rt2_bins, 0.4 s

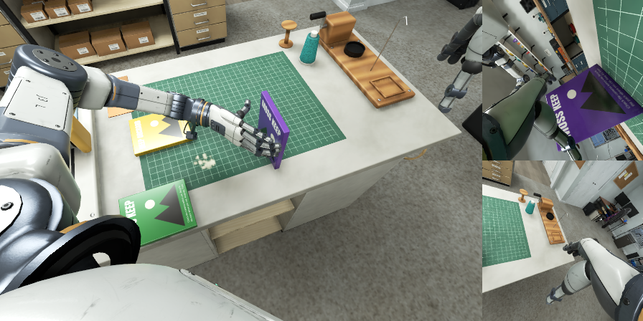R 492 -135 346, 0 0 -100, 100 0 0, 96, tips 15 -12 123, 21 106 124, 4 106 125, -13 107 122, -28 104 102. L 467 128 126, 72 -68 -12, 69 73 0, 96, tips 15 36 106, 21 -130 107, 4 -131 108, -13 -131 104, -31 -125 83. Camera 101 28 592, 46 21 -86, 42 -91 0

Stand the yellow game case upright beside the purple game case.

0 128 128 128 128 128 128 0 128 128 128 128 128 128 128 128 128 128 128 128 128 128 128 117 153 131 105 155 162 0 128 128 128 128 128 128 128 128 128 128 128 128 128 128 128
